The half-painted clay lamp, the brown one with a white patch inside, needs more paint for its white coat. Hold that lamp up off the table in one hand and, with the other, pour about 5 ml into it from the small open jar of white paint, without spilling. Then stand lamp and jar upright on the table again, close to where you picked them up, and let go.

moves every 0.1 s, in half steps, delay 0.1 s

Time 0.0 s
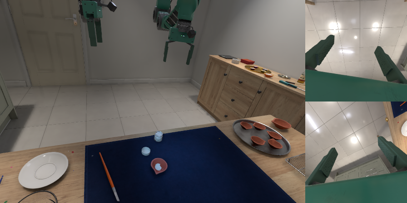C530 R445536424508600497509496400104e411512508 L535550438498600496400498495104e522511531

hold
B504497500
B514489500
B525480500
B530476500
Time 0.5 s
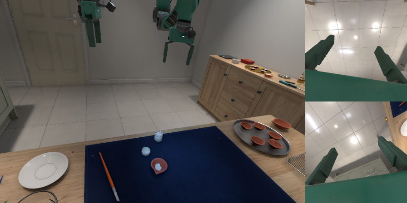C530 R443537421508600497509496400104e410512505 L533550434498600496400498495104e521511528

B526479500
B514489500
B503497493
B499501479
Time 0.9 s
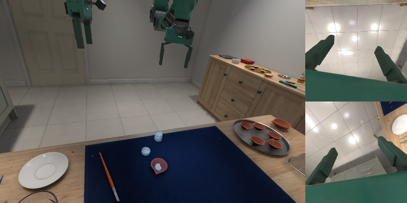C530 R439536408508600497509496400104e406512492 L529550422498600496400498495104e516511515

B499501462
B499501449
B500500440
B500500438
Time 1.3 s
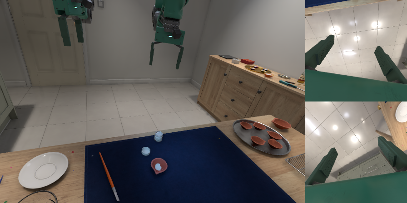C530 R425536412507600496497496400104e403512498 L516550414498600496400498507104e515511510

B500500441
B500500450
B500500465
B500500483
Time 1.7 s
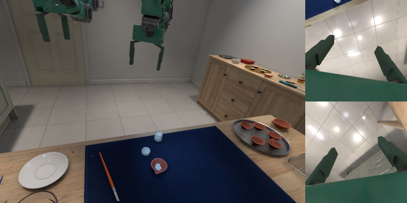C530 R406536419507600495480496402104e398513508 L496550406497600497403498524104e511511500

hold
hold
hold
hold
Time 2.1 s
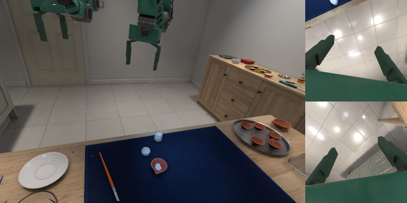C530 R404536420506600495478496402104e398512509 L494550406497600496403498526104e510511498

R502500495499498503500 L502500495497502499500
R505498490495494504500 L506498487496506495500
R508498482492490507500 L511496472489510489500
R512498474490488512500 L515494460486516484500
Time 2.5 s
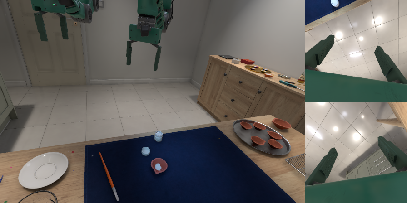C530 R405536419505600493481494402104e398513509 L495550404499600494404501528104e510511498

R517498466487484516500 L522494449480520480500
R521496460483482517500 L526494443479522478500
R521496458483480517500e510506492 L524492440476522477500
R522496456481482518500e512502498 L524490438478524474500
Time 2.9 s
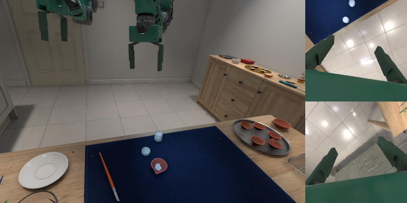C530 R409536412495598483494483402104e400515506 L500548393511597481410519540104e509512496

R522496456478484517500e509510497 L524488438478524474500e496504495
R524496457476484515500 L524488438477522472500
R524494457476484515500 L526488437477522472500
R526494456476486515500 L524486438477522472500
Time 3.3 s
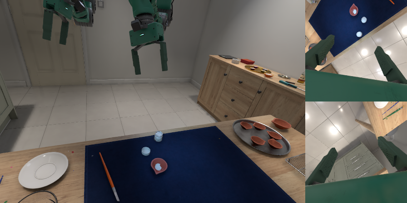C530 R413535403487594468508468405104e402517506 L504546381525590463423541549104e508513494

R527492453474486516500 L524486438479522472500
R526494456473486514500 L523486440478520470500
R526492456473488514500 L521486443478520470500
R529492457471488515500 L521486443481520471500
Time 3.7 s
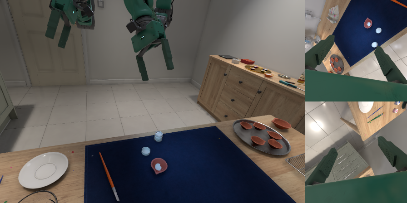C530 R419534393481584450521454414104e404521506 L509544368535577447442563552104e507515492

R531490458469488514500 L521484443480520469500
R531490458469488514500 L521484443480520469500
R528490462471488513500 L519484448480520469500
R530488461469488514500 L519482448482520468500
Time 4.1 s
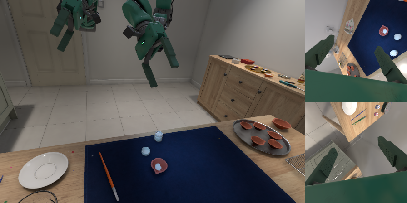C530 R425532385478570432533440427104e405525507 L514540357541561432464579549104e507517491

R533488462469488514500 L518484451482520468500
R534488464468488516500 L517484453482520468500
R534488466468486516500 L516484456482520468500
R538486469468484516500 L514484458484520468500
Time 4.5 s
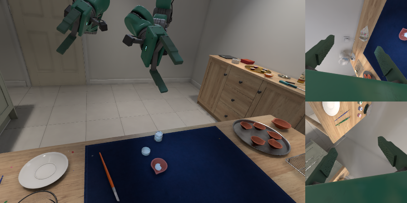C530 R432529377478551417546430445104e405528509 L517537347543542420490590542104e508519490

R540486470468482516500 L512484459484522468500
R541486472468480516500 L513482461484522470500
R541486474470478516500 L513484465486522469500
R542486476470478518500 L509484467486524469500
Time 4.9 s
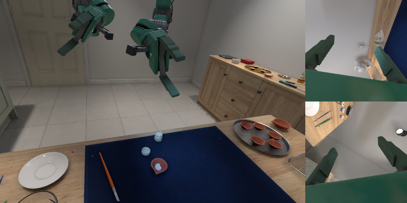C530 R440526371485529405559426468104e405531511 L520533338537524410516593532104e509521489

R543486478470478518500 L508486469487524471500
R544488481473476519500 L507486472489524470500
R547488483475474518500 L506486476491524469500
R546490485477472517500 L503484480491526471500
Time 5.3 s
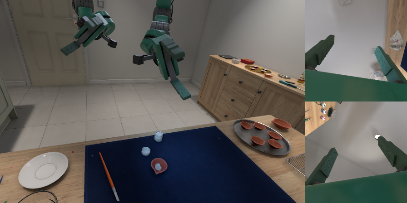C530 R449523367499508400572431493104e405533512 L521530332525509404541589520104e512522488

R549490488477470519500 L504488482494526472500
R550488492480468520500 L502488482496526472500
R553490493484468521500 L501490485498528471500
R551494494487468522500 L502488489498528471500
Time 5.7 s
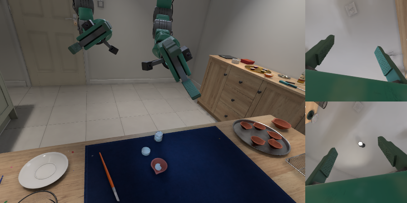C530 R459521365520495402579442519104e405534511 L522528328509502400561579507104e515520486

R548496497491470521500 L502490493499524475500
R542496499492474518500 L499492496500522477500
R539494501494476517500 L497494497502522478500
R541498502496474518500 L499496498502522478500
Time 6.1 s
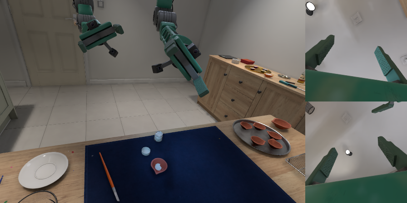C530 R469520364539492408581455538104e405527509 L522526327492502400574567495104e519509483

R541496502498474518500e506404476 L500494500502522478500e515482490
R546498504501474521500e503450486 L498496501506522476500e516494492
R551502506503472525500 L498494505507524474500
R554504508506470528500 L498494507508526471500
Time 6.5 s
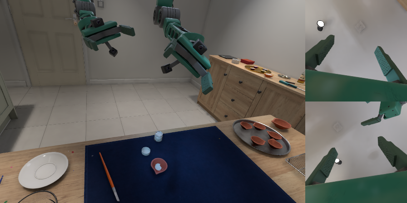C530 R478520365556497417578467553104e406510504 L521525327477507403583554484104e522504481

R552502508509470529500 L499498509510528471500
R551504511509474529500 L499494509510528471500e517508489
R549506512511476530500 L500498513510526471500
R547506512511478530500 L500500517512524470500e513514489
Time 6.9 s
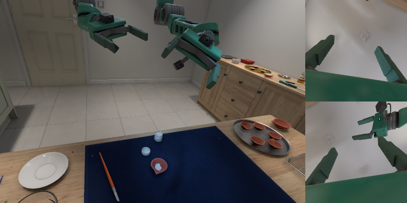C530 R489520367570514430571479567104e408502499 L521524329462520410588537471104e526501479

R545504511514478531500e519476470 L499496515512524470500e513494484
R545506513514480531500e520476469 L499498515514526469500
R544504514514484533500e524476468 L498498518514526469500e511472479
R542508514514486533500e527478469 L501496521514524469500e509484479
